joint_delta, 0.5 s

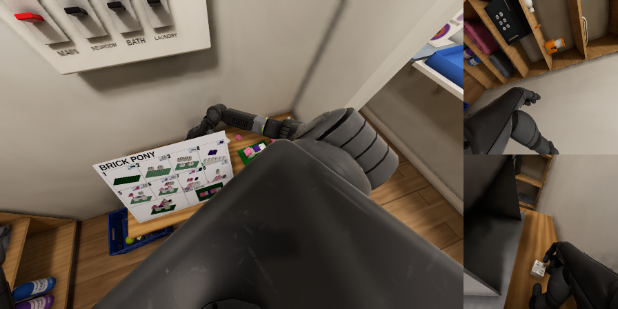R joints 19 37 -32 86 73 -57 -28, 428 -188 777, -18 21 -96, 71 70 2, 28, tips 16 17 107, 16 77 108, 6 44 74, -10 40 66, -22 40 59. L joints 11 37 -9 123 -16 -62 163, 535 356 1128, 97 -21 13, -25 -88 40, 96, tips 15 12 123, 21 -106 124, 4 -106 125, -13 -107 122, -28 -104 102. Torso joints 364. Base. Head -44 62. Camera 39 -45 1437, 33 -33 -88, -69 -72 0

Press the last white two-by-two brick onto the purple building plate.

R525478473507422504553500t500500500i501500500m500500500r500500500l501500499 L499500500500500501500500 B500500500 E501500
